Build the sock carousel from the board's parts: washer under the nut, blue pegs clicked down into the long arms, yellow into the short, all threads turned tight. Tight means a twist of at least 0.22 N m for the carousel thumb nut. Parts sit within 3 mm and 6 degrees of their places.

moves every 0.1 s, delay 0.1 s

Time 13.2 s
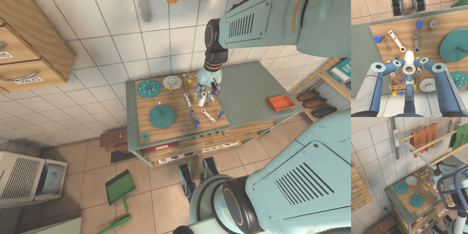C560 R529602339501600500409501542021t500481646i516509646m484509646e549507262

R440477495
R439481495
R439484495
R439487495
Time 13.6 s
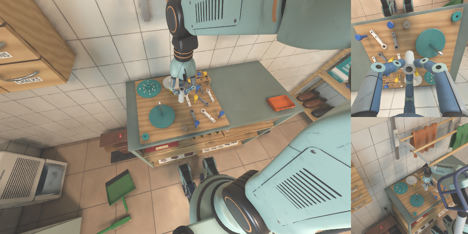C560 R503593336501600500409501542021t500481646i516509646m484509646e546508266

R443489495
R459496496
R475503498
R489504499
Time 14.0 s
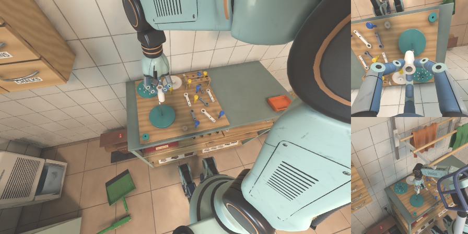C560 R484591335501600500409501541021t500481646i516509646m484509646e540511271

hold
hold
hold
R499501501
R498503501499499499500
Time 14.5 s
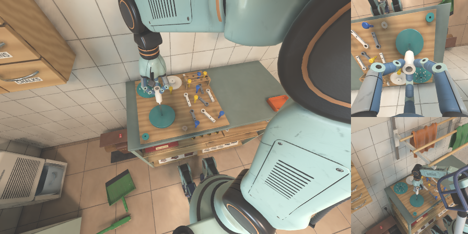C560 R483591335500600500409500542021t500481646i516509646m484509646e539511272

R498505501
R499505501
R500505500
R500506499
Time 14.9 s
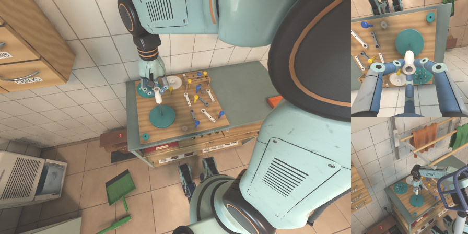C560 R483593335501600499409501541021t500481646i516509646m484509646e538511273

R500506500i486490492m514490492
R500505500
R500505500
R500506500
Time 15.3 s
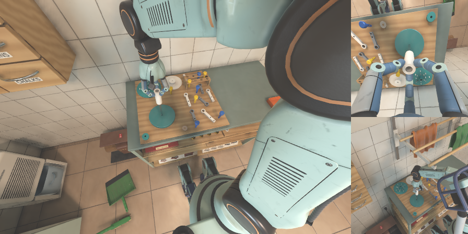C560 R483595335501600499409501541021t500481646i516509646m484509646e538512273

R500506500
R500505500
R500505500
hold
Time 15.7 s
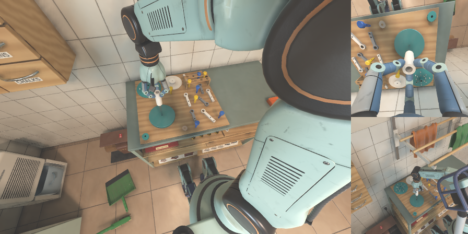C560 R483597335501600499409501541021t500481646i516509646m484509646e537512274

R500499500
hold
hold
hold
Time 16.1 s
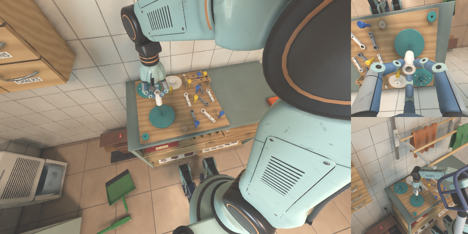C560 R483597335501600499409501541021t500481646i516509646m484509646e537512273

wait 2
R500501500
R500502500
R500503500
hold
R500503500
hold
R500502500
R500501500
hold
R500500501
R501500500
